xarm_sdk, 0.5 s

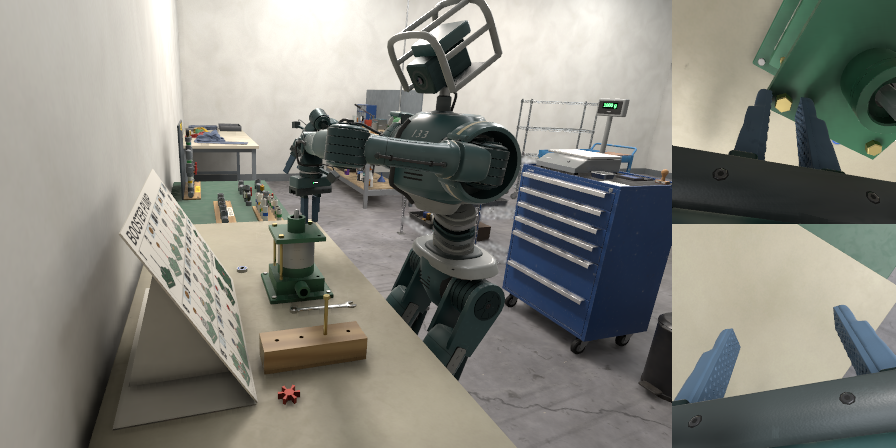R 316 -516 254, 35 -35 -87, -71 -71 0, 79. L 356 -100 184, 0 0 -100, 95 30 0, 22. Base. Camera 638 1021 523, -29 -91 -29, -95 29 4
right.set_servo_cartesian([316.4, -515.6, 254.1, 179.9, -30.0, -44.8])
right.set_gripper_position(612)
left.set_servo_cartesian([355.5, -100.2, 184.0, 179.8, -0.1, 107.3])
left.set_gripper_position(167)
base.move(0.0, 0.0, 0.0)

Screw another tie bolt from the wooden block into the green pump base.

right.set_servo_cartesian([316.6, -515.5, 254.1, 179.9, -30.2, -44.8])
left.set_servo_cartesian([355.4, -100.2, 183.7, 179.8, -0.1, 155.1])
